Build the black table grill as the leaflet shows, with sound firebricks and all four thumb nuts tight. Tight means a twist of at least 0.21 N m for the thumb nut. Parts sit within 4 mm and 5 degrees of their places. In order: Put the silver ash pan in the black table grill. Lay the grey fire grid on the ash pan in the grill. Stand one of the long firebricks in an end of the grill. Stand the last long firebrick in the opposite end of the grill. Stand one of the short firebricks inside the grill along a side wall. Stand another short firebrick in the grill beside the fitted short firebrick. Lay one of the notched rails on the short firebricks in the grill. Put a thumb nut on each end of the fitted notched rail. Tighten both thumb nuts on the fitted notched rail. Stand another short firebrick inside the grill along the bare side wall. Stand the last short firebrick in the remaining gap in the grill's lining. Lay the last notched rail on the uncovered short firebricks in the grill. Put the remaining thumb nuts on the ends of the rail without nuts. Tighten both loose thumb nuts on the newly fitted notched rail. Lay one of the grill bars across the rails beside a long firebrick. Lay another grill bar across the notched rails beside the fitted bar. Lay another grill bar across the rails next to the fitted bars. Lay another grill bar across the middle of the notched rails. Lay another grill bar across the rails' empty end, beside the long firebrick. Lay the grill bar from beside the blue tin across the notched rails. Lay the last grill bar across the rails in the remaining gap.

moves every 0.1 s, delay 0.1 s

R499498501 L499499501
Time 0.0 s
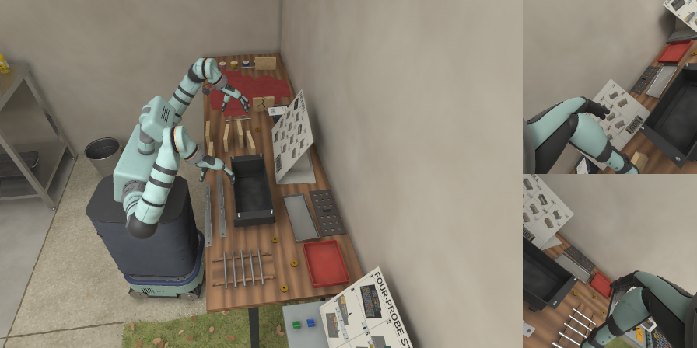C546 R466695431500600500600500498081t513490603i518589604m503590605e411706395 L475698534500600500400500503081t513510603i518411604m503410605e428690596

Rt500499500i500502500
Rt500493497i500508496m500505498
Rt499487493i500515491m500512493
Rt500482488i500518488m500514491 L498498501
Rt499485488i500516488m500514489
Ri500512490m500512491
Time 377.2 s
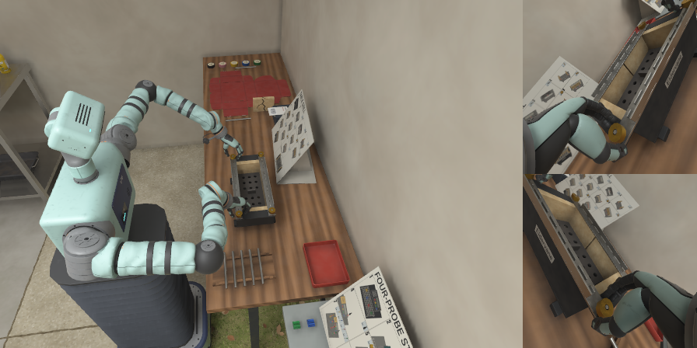C546 R480759446500600500591500542036t513515604i520563606m506564605e466700362 L469759530500600500402500518034t512484604i520437605m506438605e381685548

R499498497500484500500t500502500m500497500 L499498497501484500500i500502500
R499498498500483500500 L499498498501483500500t500499500
R499499499501483500500 L499498499500483500500
R499499500501483500500 L499499500500483500500
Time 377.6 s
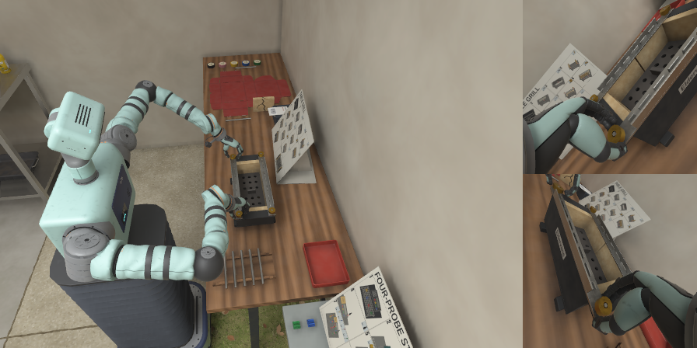C546 R480759445500600500579500562032t513517605i520561606m506561605e466700358 L469759529499600500400499495032t513483604i520439605m506438605e381685548

R499498499500483500500 L499499499500483499500
R499498499500483500500 L499498499500483499500
R499498499501487500500 L499498499500487500500
hold
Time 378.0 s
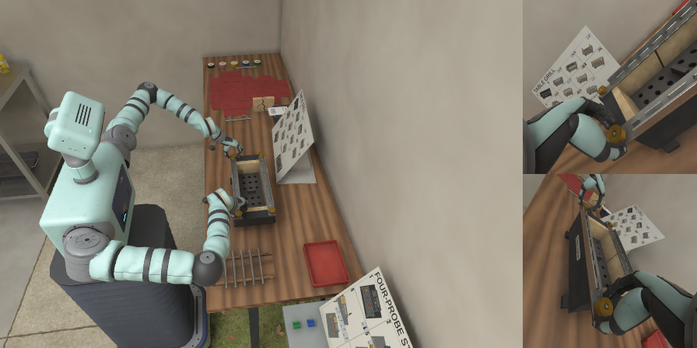C546 R480759445501600500561500580031t513518605i520561606m506561605e466700354 L469759529500600500405500470031t513483604i520439605m506438605e382687548

hold
R499499499 L499498499
Rt500505500i500494500m500495500 Lt500496500i500505500m500505500
hold
Ri500494500m500495500 Lt500496500i500505500
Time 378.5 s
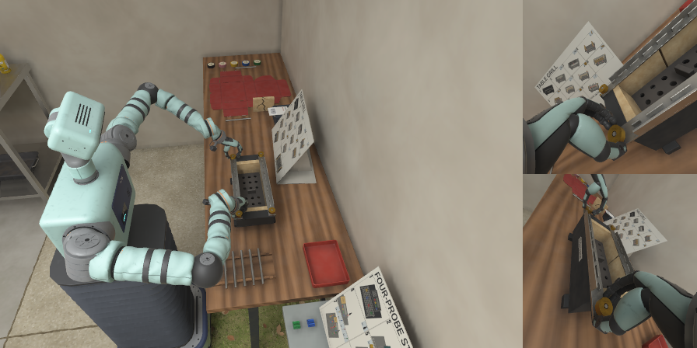C546 R480759445500600501559499581027t513519605i520559606m506559605e466700353 L469759529500600500405500468028t513481604i520441605m506440605e383688548

Rt500504500i500498500m500495500 L499498499501499500500t500501500i500505500m500505500
Rt500501500i500498500m500499500 Li500505500m500505500
Rt501514496i499491497m499493497 L499498498500500500500i500501500
Rt503528489i498484494m499487494 Lt501492499i499504499m499503499
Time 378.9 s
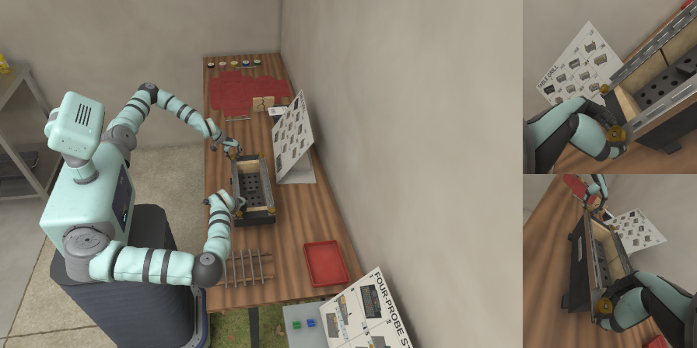C546 R480759445500600501559499581022t513522605i520557606m506556606e466700353 L470759529500600500406500467024t513481604i521445606m506445606e383688548

Rt503532486i497482493m499485493 Lt502477493i498511496m499509495
Ri497482494 Lt504465486i497517493m499515492
Lt504464483i497519492m499517491
R499498499500504500500 L499498499500504500500i497519492m499518491
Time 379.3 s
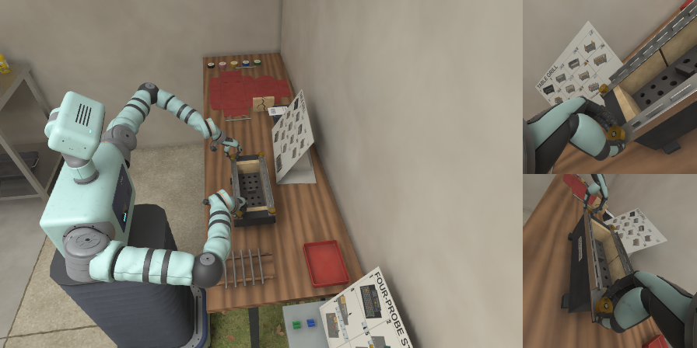C546 R480759445500600501559499581018t512524604i520556605m505554605e466700353 L469759529500600500406500467019t513478604i520447605m505446605e383688548

R499498499500511500500i498481493 L499498499500512500500
R499498499500516500500 L499498499500517500500
R499498498500518500500t505528488i498483494m500487495e501498511 L499498499500518500500i496519492m501517492
R499498498500519500500t507527489m500488495 L499498499500518500500
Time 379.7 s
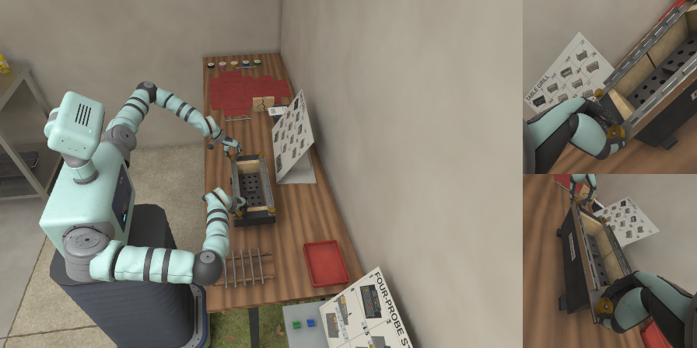C546 R480759445500600501572500569018t509524604i521554605m505555605e466701355 L469759529499600500401499485017t516477604i521447605m503447604e382686548

R499498498500519500500t509530486i496483493m499485493 L499498499500518500500
R499498498500514500500t511533484i496481493m499483492 L499498499500514499500t498466484e502495499
Rt512535482i495481492m499482491 L499497498500507499500
R500498497499502499500 Lt495466484m499515493
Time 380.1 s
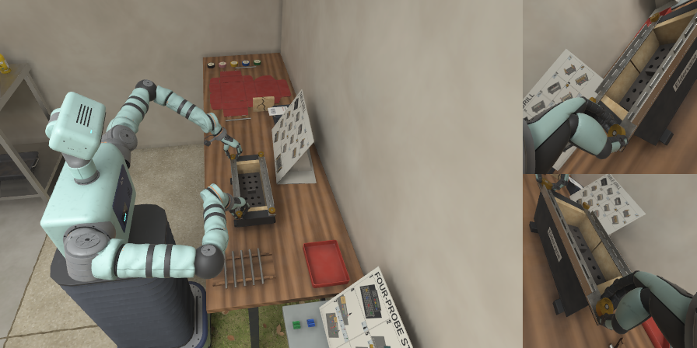C546 R480759445500600501586500551016t506525603i522553605m505555605e466700359 L469759529500600500400500508017t519477604i519446605m505448604e381684548

Rt514534482i495481492
Lt494466484
Rt515535482
Lt493466483
R499498498t516535481
Lt492466483
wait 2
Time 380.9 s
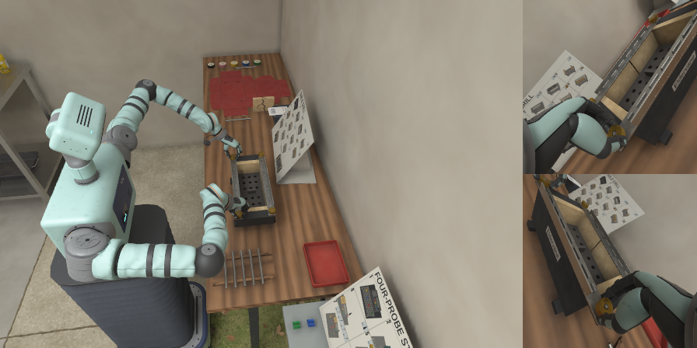C546 R480759445501600500586500551017t507525604i520554605m507555605e466700359 L469759529500600500400500508017t518477604i518446605m504448605e381684548

R499498498500506500500t517535481m497481491 L499497498501506500500t491466483
R499498498500511500500 L499497498501511500500
R499498498500509500500 L499497499500509500500
Rt517535480i497477490m502489494 Lt490466483
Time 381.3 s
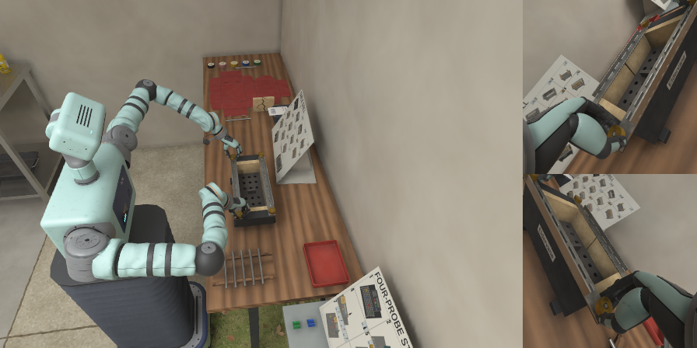C546 R480759445501600500590500543015t509525604i520556606m501550603e466700361 L469759529500600500401500517017t518476604i518446605m504448605e381684548

Rm504492496
Lt489466483
hold
R498498501500506500500t515534481i496475490m500489495 L500497499500507500500
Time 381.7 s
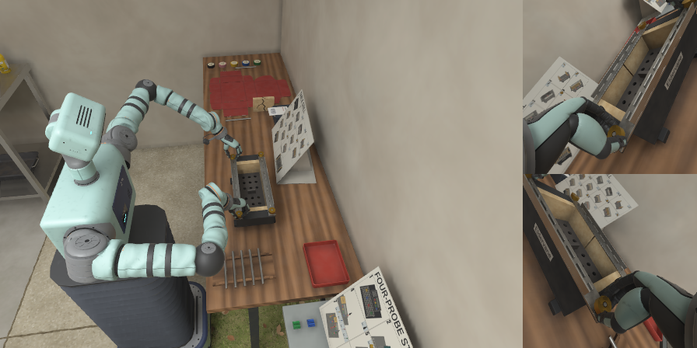C546 R481759444500600500591500541015t511526604i521557606m504551604e466700361 L469759529500600500402500518017t518476604i518447605m504448605e382684548

R498498502500511500500 L500497499500511499500
R498498504500508500500 L500497500500509499500
Rt505533483i505479492m501491495
hold
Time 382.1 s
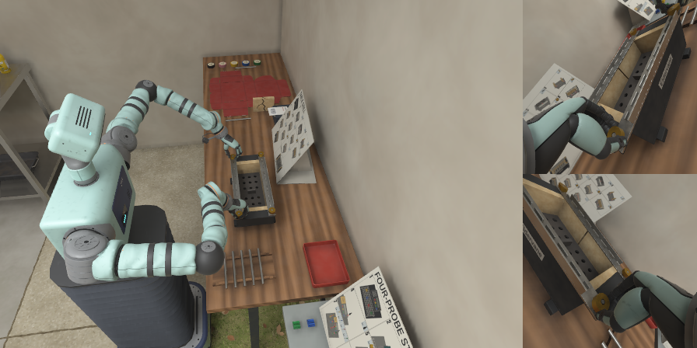C546 R481760443501600500595500532008t514527603i513554605m504542600e466700363 L469759529500600501404500528017t518477604i518447605m504448605e382684548

hold
R495498508t506521491i499485495m500499500 Lt493472488i500514495m500512494
Rt504505498i496495498m499498499 L499497501t496490498i500504499m501504499
Rt505492503i496502500m499498499 Lt499500500i500499500m500499500
